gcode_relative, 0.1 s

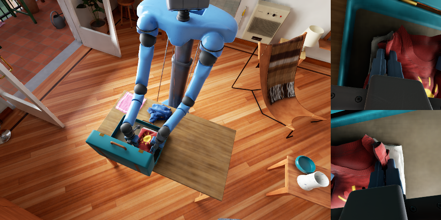R 646 -70 41, 7 26 -96, 0 -97 -26, 7. L 640 64 45, 44 -23 -87, 0 -97 26, 7. Base. Camera 1007 268 1310, -50 -17 -85, -39 92 4

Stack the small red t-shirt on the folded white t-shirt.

T1 G91 G1 X0.0 Y0.0 Z0.0 A0.0 B0.0 C0.0 S6.2
T2 G91 G1 X0.0 Y0.0 Z0.0 A0.0 B0.0 C0.0 S6.7
